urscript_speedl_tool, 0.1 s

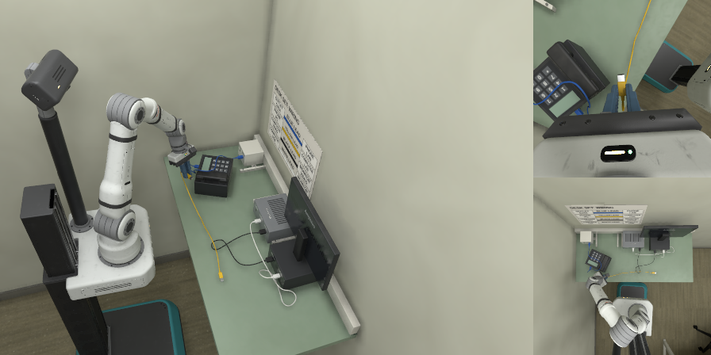R -211 1296 1310, 21 96 -17, -60 -1 -80, 13. Base. Camera 1458, 7 70 71, 100 -10 0

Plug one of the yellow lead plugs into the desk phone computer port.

speedl(in_tool([-0.173, -0.086, 0.074, 0.17, -0.02, -0.71]), a=5)
rq_move(242)
set_base([0.000, 0.000, 0.00])
